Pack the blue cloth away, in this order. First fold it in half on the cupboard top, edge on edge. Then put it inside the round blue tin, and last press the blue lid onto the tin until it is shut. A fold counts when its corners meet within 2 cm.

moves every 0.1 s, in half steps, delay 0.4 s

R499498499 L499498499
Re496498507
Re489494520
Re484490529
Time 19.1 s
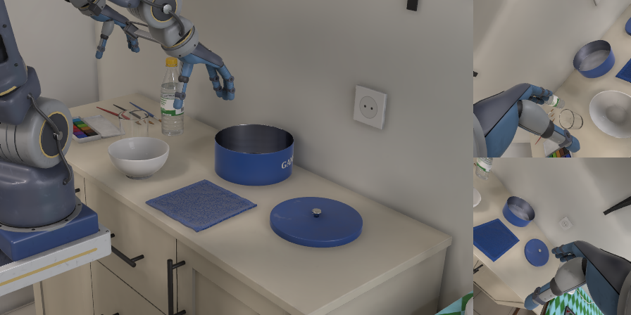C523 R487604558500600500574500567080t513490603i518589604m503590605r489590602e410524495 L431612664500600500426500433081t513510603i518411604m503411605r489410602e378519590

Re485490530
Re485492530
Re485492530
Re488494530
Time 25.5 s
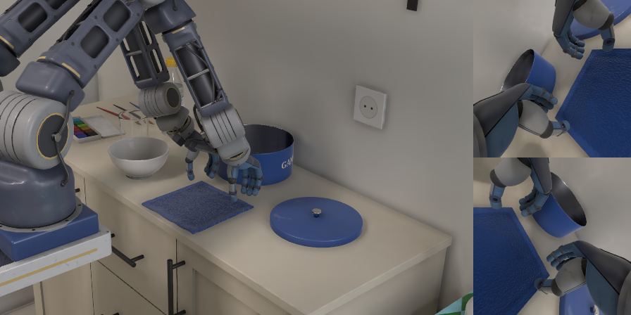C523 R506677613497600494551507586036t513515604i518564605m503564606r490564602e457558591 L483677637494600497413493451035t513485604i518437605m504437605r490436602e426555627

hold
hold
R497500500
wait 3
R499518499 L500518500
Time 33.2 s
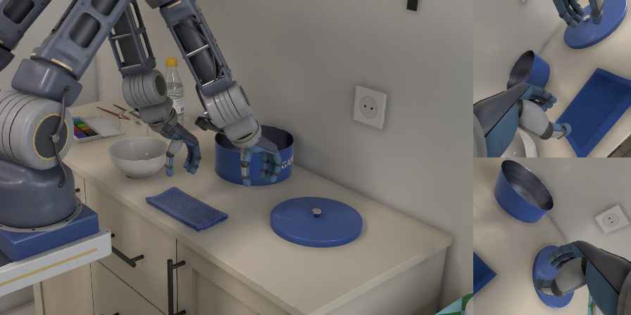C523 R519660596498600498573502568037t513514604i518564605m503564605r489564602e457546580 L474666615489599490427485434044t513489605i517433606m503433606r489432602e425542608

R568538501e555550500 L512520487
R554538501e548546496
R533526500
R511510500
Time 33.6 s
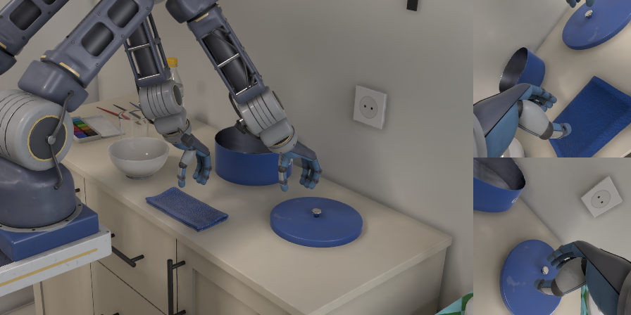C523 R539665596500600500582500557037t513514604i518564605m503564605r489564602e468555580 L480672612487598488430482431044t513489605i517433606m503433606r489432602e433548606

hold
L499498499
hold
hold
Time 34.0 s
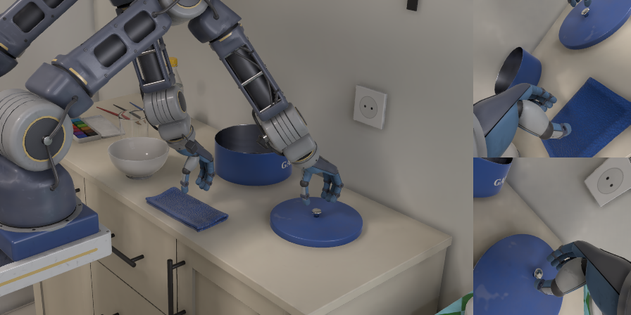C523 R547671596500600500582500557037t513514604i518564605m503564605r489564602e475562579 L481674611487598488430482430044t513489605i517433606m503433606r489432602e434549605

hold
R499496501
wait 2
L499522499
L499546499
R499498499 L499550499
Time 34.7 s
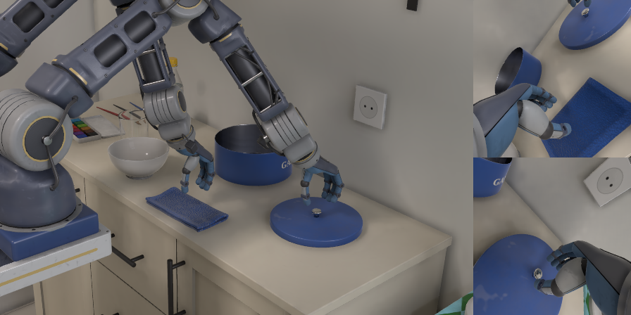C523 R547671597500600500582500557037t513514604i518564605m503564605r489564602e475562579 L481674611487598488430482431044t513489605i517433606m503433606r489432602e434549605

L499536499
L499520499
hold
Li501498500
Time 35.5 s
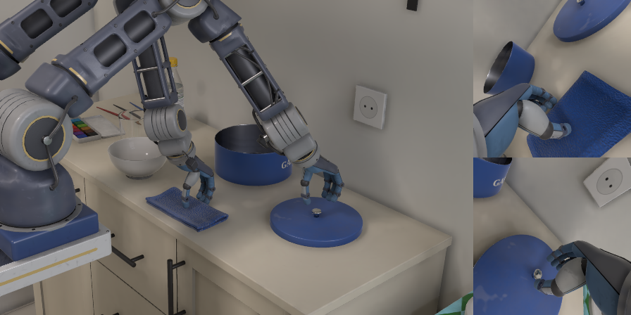C523 R547671597500600500582500557037t513514604i518564605m503564605r489564602e475562579 L481683611488599489430483430042t513489605i517435605m503434605r489432602e439557610

Lt500495500i500504500m500505500r500505500
Li500504500m500505500r500505500
Lt500495500i500504500m500505500r500505500
Lt500495500i500504500m500505500r500505500
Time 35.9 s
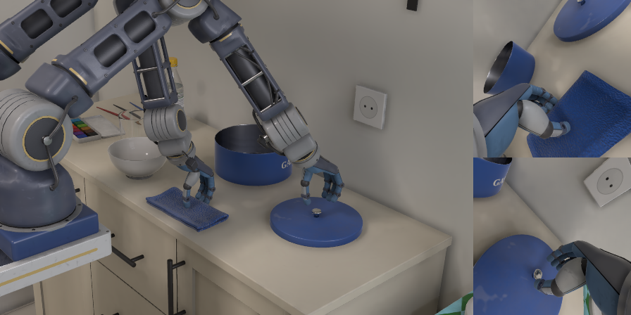C523 R547671597500600500582500557037t513514604i518564605m503564605r489564602e475562579 L481683611488599488430483430035t513485605i518437605m503438605r489436602e439557610

Lt500495500i500504500m500505500r500505500
Lt500495500i500504500m500505500r500505500
Lt500495500i500504500m500505500r500505500
Lt500494500i500504500m500505500r500505500
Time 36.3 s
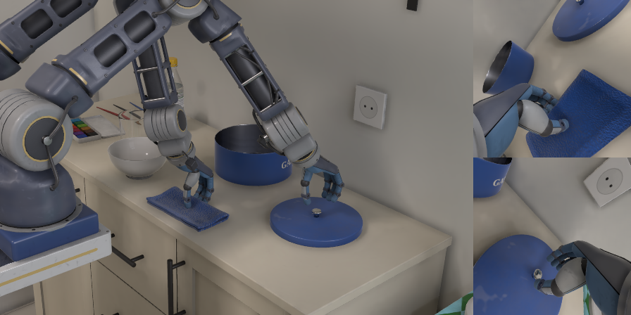C523 R547671597500600500582500557037t513514604i518564605m503564605r489564602e475562579 L481683611487598488430482430025t513480605i518442605m503444605r489442602e439557609

Lt500494500i500504500m500505500r500505500
Lt500493499i500505500m500506499r500505500
L497498500t500493499i500505500m500506499r500505500
Lt500493499i500505500m500506500r500505500
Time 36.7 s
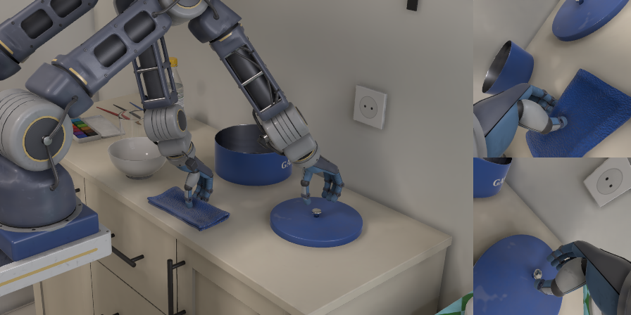C523 R547671597500600500582500557037t513514604i518564605m503564605r489564602e475562579 L481683611487598488430482431015t513475605i518446605m503450605r489448602e439557609

Li500505500m500505500r500505500
L499498499t500498500i500506500m500506500r500505500
Lt500498499i500506500m500507499r500506500
L499498499i500507499
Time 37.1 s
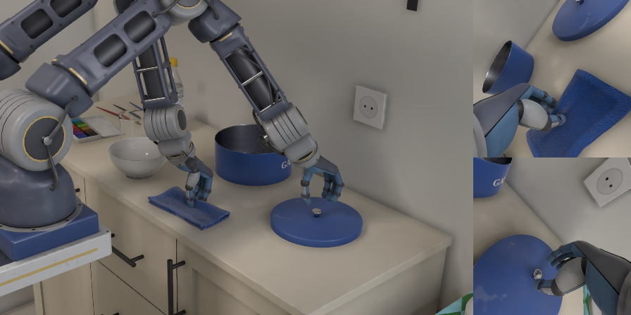C523 R547671597500600500582500557037t513514604i518564605m503564605r489564602e475562579 L481683611487598488430482431007t513472605i518451605m503454605r489454602e439557609

Lt500494498i499506498m501504498
Lt501479493i499509496m501506496
Lt503466485i498516492m502510494
Lt505458477i497522488m502513492
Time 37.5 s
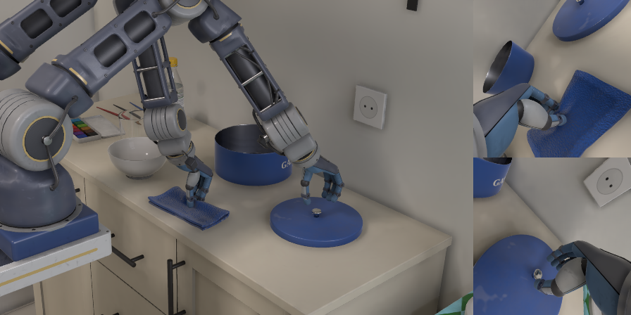C523 R547671597500600500582500557037t513514604i518564605m503564605r489564602e475562579 L481683611487598488430482431004t513474606i518456606m503459607r489461602e439556609

hold
L499494499m503512493
L499474499
L499450499m502513492
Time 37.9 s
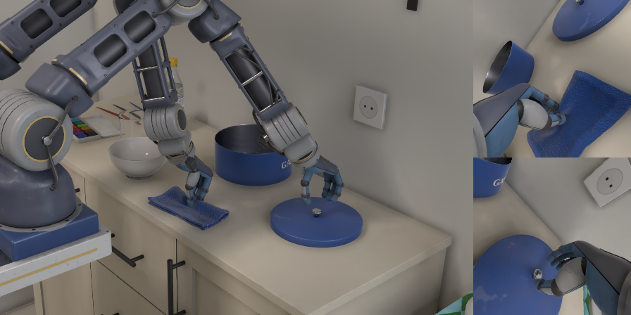C523 R547671597500600500582500557037t513514604i518564605m503564605r489564602e475562579 L481683611487598488430482431000t513471605i518457606m502460606r489462602e439556609

L500426500t505461477e461442472
L499410499e449432464
L497400500e443430455
L500398503
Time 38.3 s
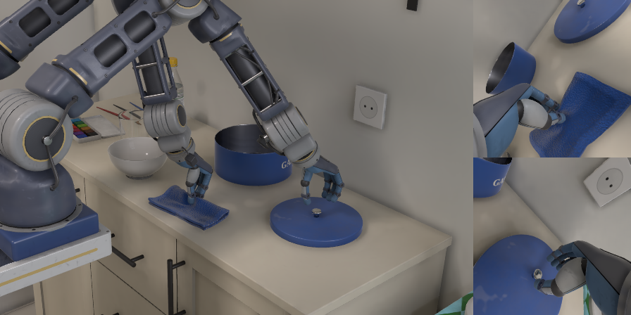C523 R547671597500600500582500557037t513514604i518564605m503564605r489564602e475562579 L481678611487598488430482430000t513470605i518456606m503460606r489462602e436552607

L506400511
L515408525500502500500
L526424546501504499500
L535442565501506499500
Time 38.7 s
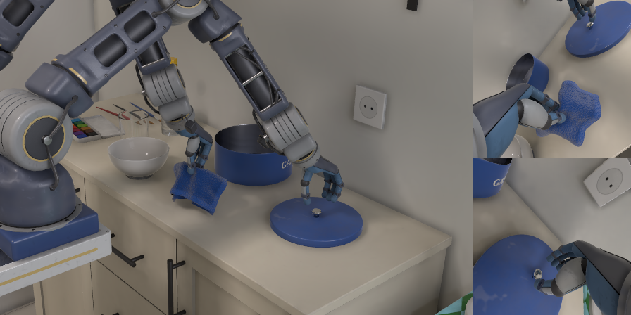C523 R547671596500600500582500557037t513514604i518564605m503564605r489564602e475562579 L481657611487598488430483430000t514470605i518456606m503460606r489462602e424537598

L542464578501506499500
L545484583501506499500
L547494585501508499500
L548498586503508497500
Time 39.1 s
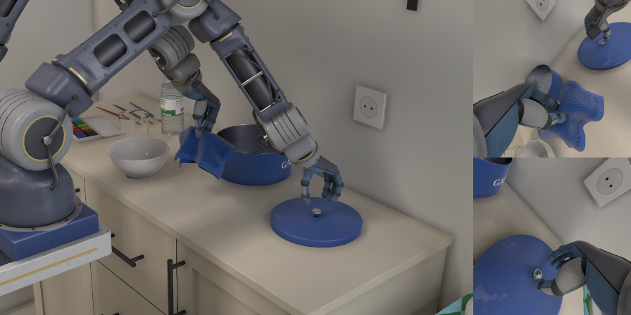C523 R547671597500600500582500557037t513514604i518564605m503564605r489564602e475562579 L487641621488599489429484432000t514470605i518456606m503460606r489462602e414533604

L548498589503506497500
L548498586503506497500
L544498582503506497500
L541502574501506499500e518554545
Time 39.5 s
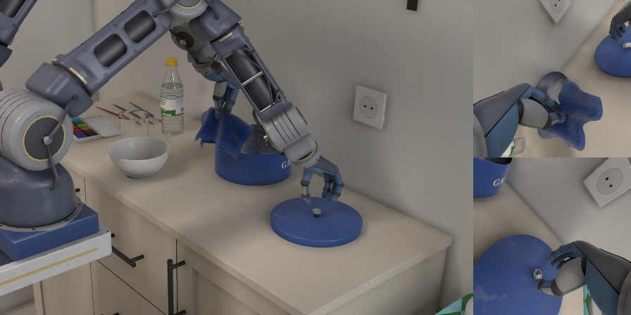C523 R547671597500600500582500557037t513514604i518564605m503564605r489564602e475562579 L497639639489599491425485436000t514470605i518456606m503460606r489462602e416540617

L532514557501504499500
L521524536
L509516517
hold
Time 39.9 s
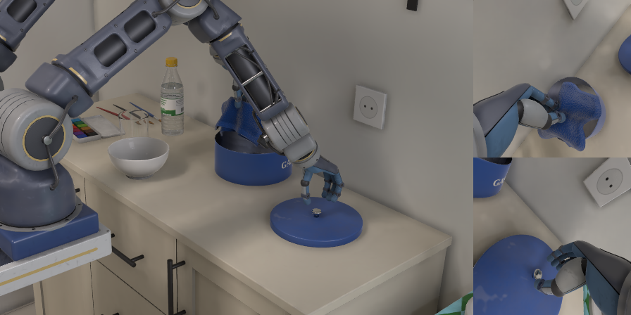C523 R547671597500600500582500557037t513514604i518564605m503564605r489564602e475562579 L507639657489599492422487439000t514470605i518456606m503460606r489462602e420552629

L499498499
hold
hold
hold
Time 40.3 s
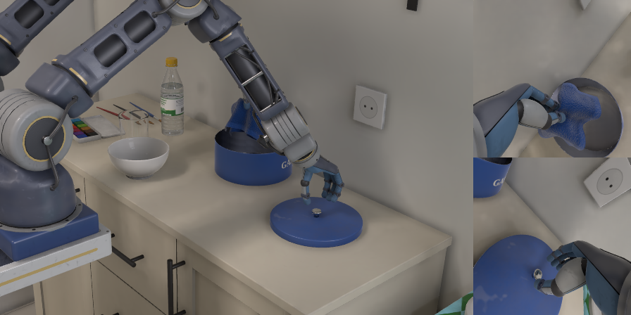C523 R547671597500600500582500557037t513514604i518564605m503564605r489564602e475562579 L510642662490599493422487439000t514470605i518456606m503460606r489462602e422557632

hold
hold
hold
hold
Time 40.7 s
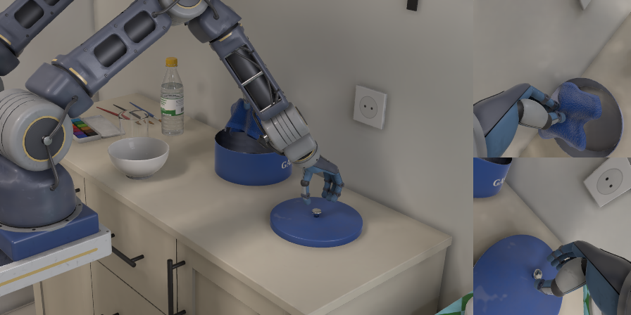C523 R547671597500600500582500557037t513514604i518564605m503564605r489564602e475562579 L510643662490599493422488439000t514470605i518456606m503460606r489462602e422557632

hold
hold
hold
hold
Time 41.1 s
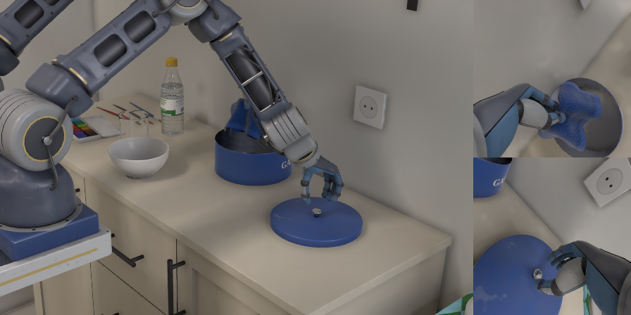C523 R547671597500600500582500557037t513514604i518564605m503564605r489564602e475562579 L510643662490599493422488439000t514470605i518456606m503460606r489462602e422557632

hold
hold
hold
hold
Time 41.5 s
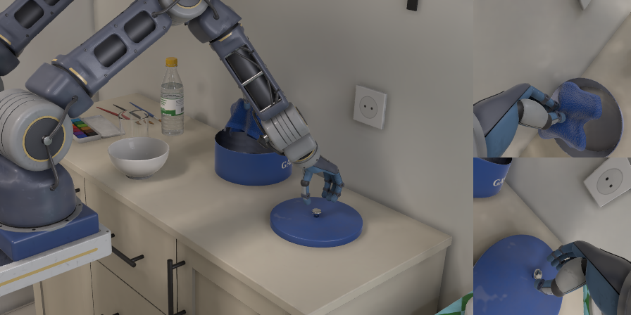C523 R547671597500600500582500557037t513514604i518564605m503564605r489564602e475562579 L510642662490599493422488439000t514470605i518456606m503460606r489462602e422557632

L499502499
L499530499
L499562499499502501500
L500582500
L503588503497500503500
L510588507495500506500
L519584515493500507500e535582519
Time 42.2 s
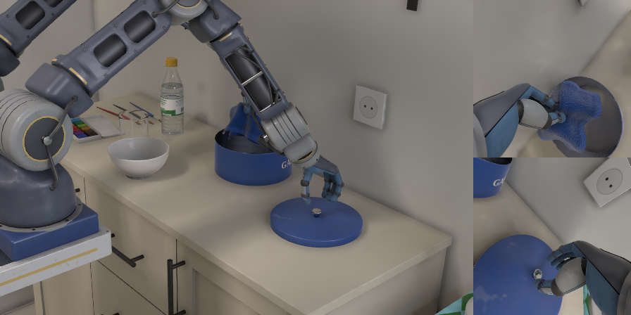C523 R547671597500600500582500557037t513514604i518564605m503564605r489564602e475562579 L510649662489599492421487440000t514470605i518456606m503460606r489462602e424560633

L523572519495500506500e533584514
L525560518499500504500
L520548516499500501500
L516538512
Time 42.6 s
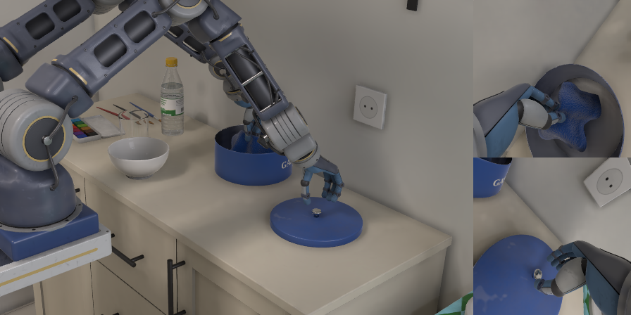C523 R547671597500600500582500557037t513514604i518564605m503564605r489564602e475562579 L513668664486598489422482440000t514470605i518456606m503460606r489462602e431574637

L507522507
hold
L500498500
hold
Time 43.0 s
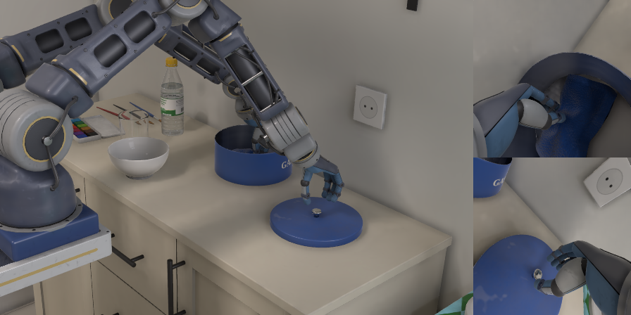C523 R547671597500600500582500557037t513514604i518564605m503564605r489564602e475562579 L517680668484598487422479441000t514470605i518456606m503460606r489462602e436589639

hold
L497496497t504462478i497523488
L499494499t502473487i498514493m500504496r500494501
Lt499496497i499494499m500489500r499486501
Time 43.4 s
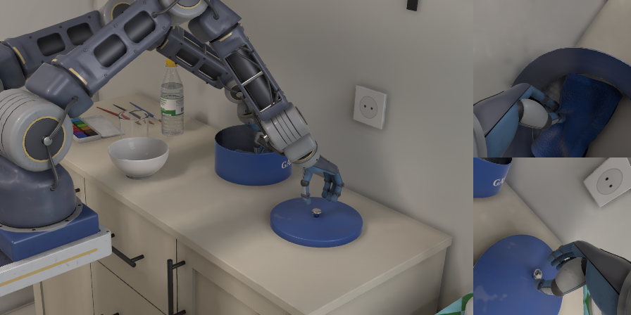C523 R547671597500600500582500557037t513514604i518564605m503564605r489564602e475562579 L518681668484598487422479440000t514470605i518456606m503460606r489462602e436590639

L499494499t498514500i499481500m500478500r500478501
Lt498518500i499482500m501480500r500482500
L499490499t499519500i499484499m501485499r501490499
L496468499501500499500t500508500i500493499r501493499
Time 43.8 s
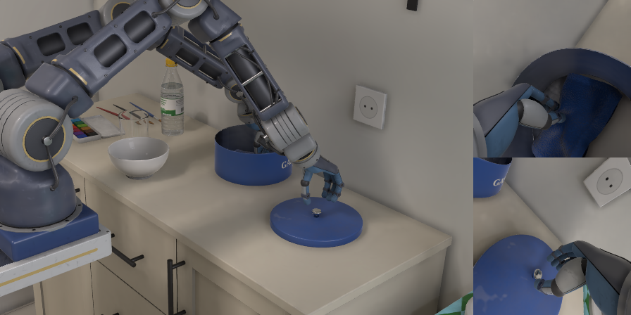C523 R547671597500600500582500557037t513514604i518564605m503564605r489564602e475562579 L518681668484598487422479440001t514469605i519454606m502457606r489456603e436590639

L494442497504500496500t500502500i500498500m500498500
L494416495507500493500t500499500
L491400495508500491500i500501500
L483392495507500490500e467412483
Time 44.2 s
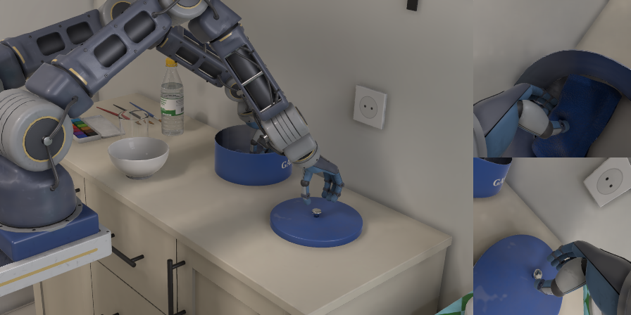C523 R547671597500600500582500557037t513514604i518564605m503564605r489564602e475562579 L518678668484598487422480440039t512487604i517435605m504436605r489439603e435587639

L469396495505500491500
L438418499505502494500
L412444503505504494500
L396466506503504494500
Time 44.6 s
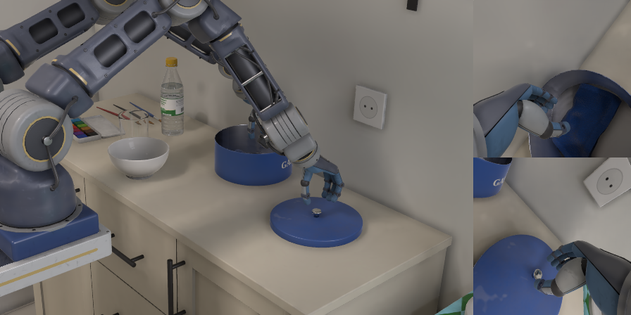C523 R547671597500600500582500557037t513514604i518564605m503564605r489564602e475562579 L517661668489599492421487440038t512486604i517436605m503436606r490435602e431575637

L391478505501504496500
L388484505501504499500
L388484505501504499500e437446479
L388484505503504497500e438450478
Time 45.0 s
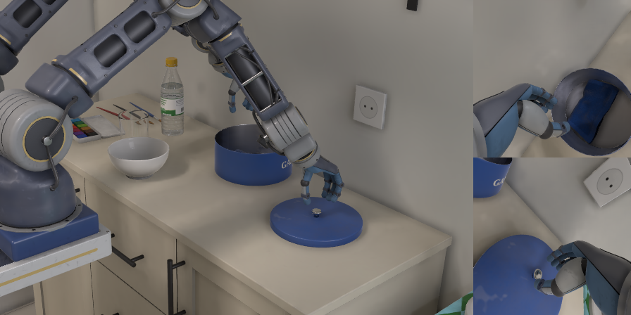C523 R547671597500600500582500557037t513514604i518564605m503564605r489564602e475562579 L500645668495600496420494441038t512486604i518436605m503436606r490435602e415552634

L391484505503504497500e434458482
L394486505501504496500
L400486505
L414488504501502499500
